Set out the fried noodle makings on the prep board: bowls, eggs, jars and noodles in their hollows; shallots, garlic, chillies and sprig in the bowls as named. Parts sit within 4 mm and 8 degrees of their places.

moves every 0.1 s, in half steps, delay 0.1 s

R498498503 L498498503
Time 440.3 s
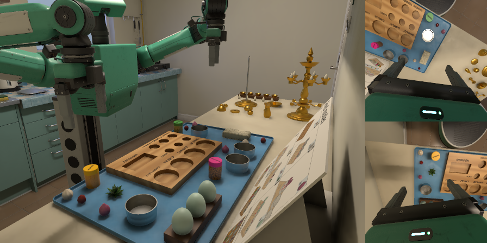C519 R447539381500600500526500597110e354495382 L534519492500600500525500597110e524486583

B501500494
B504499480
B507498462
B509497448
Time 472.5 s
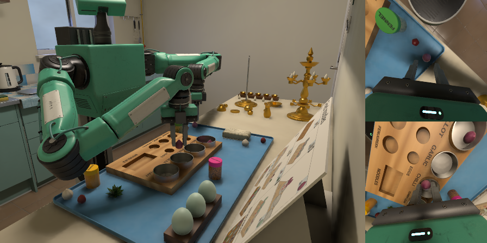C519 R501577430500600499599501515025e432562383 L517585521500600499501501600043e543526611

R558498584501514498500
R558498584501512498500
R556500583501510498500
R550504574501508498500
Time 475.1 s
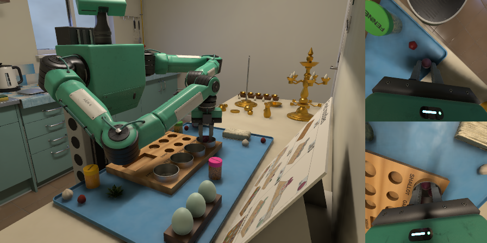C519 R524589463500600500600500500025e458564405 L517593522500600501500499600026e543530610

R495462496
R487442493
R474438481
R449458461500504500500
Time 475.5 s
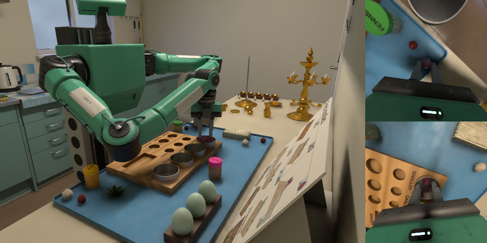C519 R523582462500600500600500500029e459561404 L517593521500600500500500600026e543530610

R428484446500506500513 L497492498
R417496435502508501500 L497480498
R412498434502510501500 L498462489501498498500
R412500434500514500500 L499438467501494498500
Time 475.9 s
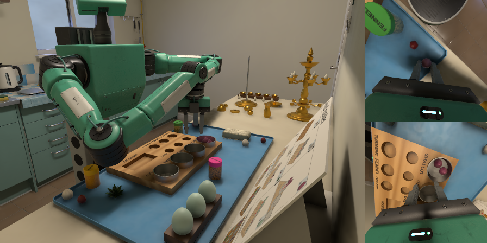C519 R510576451500600501600500496042e449560393 L517591521500600500500500600026e543529610

R412500434500514500500 L501430441500488500500
R412500431499516502500 L503450418500482500500
R412500431500518503500 L503474401500476500500
R412500434502518501500 L503490394500474500500
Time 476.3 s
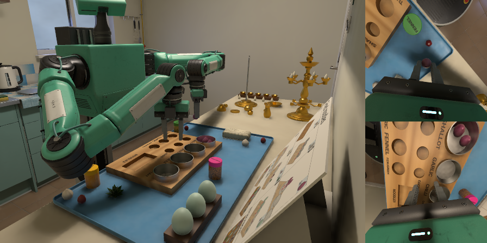C519 R492576437501600500599499485042e429561381 L518579510500600500491500600026e548524597

R412500434500516500500 L504496396500474500500
R412498434499516502500 L502498398498474499500
R414498435499518502500 L502500398498474499500
R413500437500518500500 L504500396498474499500
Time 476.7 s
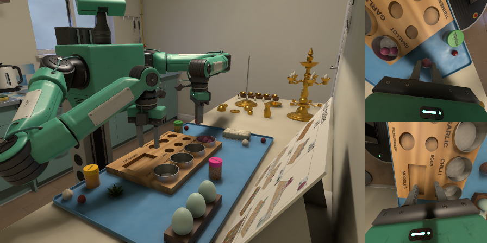C519 R473576422501600500596500473042e404558372 L519577487500600501472499596026e551524574

R414500435500516500500 L505502398498474499500
R415498436500516503500 L505504408498478499500
R414496438500516503500 L505508425498482499500
R414498438500516500500 L502510452
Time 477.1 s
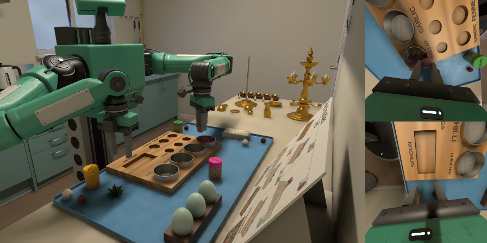C519 R455577407500600501592500461042e375549368 L520578464500600501454499589026e549524553

R416498439500512500500 L501508478498496499500
R416498439499510502500 L502502494498498499500
R422506441499508502500
R437526454500504500500
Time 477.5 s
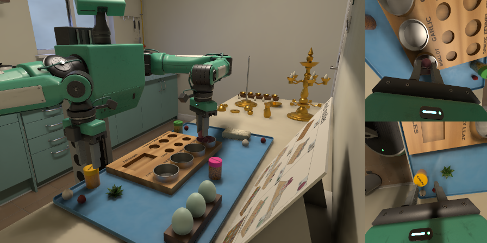C519 R436577392500600500588500452042e345527374 L521580457501600501450500587026e547525546

R455538467500502500500
R477534484 L500500503
R492522497
R498510503
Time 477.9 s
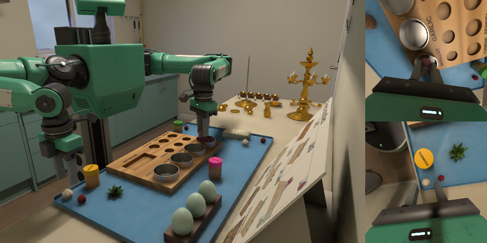C519 R426583384500600500587500450042e335512380 L521580457501600501450500587026e547525546

hold
hold
hold
hold
R499502502 L499504504
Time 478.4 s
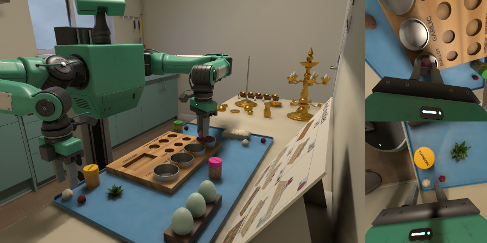C519 R426585384500600500587500450042e335512380 L521580457501600501450500587026e547525546

R497514500498502499500 L498520506
R496524502 L496532505497500500500
R499526502 L498536503
R500524503 L500534503
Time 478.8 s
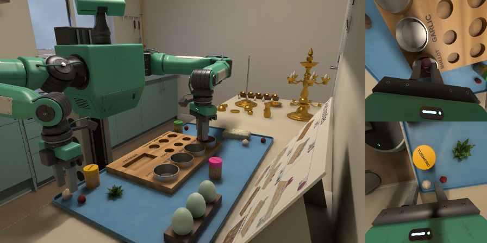C519 R426589384500600500586500449042e335512380 L520585458500600500450501587026e547528547

R500516503 L499524502
R498508503 L499514502
hold
R499498502498500499483 L500498503500500500510
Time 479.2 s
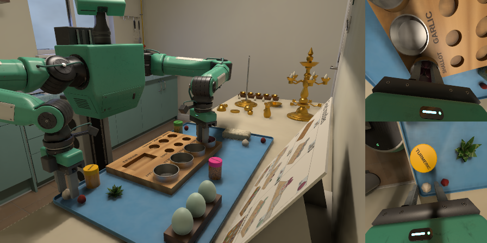C519 R426592384500600500586500449042e336513380 L521590458500600500450501587026e547531547

L500496503500500500503
L499498502
R499498502500500500495
hold
